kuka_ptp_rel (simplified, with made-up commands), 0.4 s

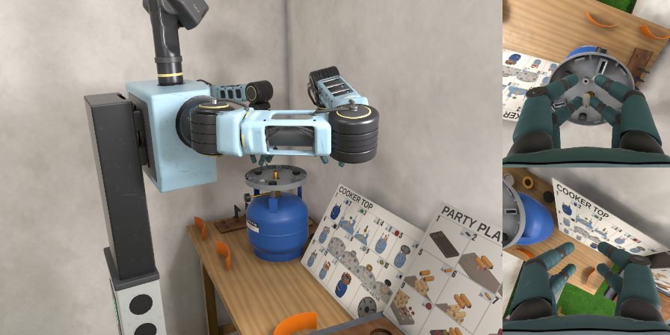R joints 87 47 -76 117 -98 90 -45, 461 -117 1119, 25 12 -96, 42 -91 0, 32, tips 19 -24 131, 19 24 131, -19 24 131, -19 -24 131. L joints 79 55 -78 128 87 -97 -7, 370 165 1059, 0 1 -100, -18 98 1, 21, tips 19 19 131, 19 -19 131, -19 -12 129, -19 12 129. Torso joints 788. Base. Camera -209 -1041 1466, 39 87 -31, 90 -42 -5

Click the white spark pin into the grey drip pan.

R: PTP_REL {A1 0.01, A2 -0.06, A3 -0.01, A4 -0.05, A5 -0.01, A6 0.01, A7 0.01}
R: GRIP(31.2)
L: PTP_REL {A1 -1.50, A2 0.14, A3 -0.92, A4 -0.29, A5 -1.83, A6 1.28, A7 -0.78}
L: GRIP(21.6)
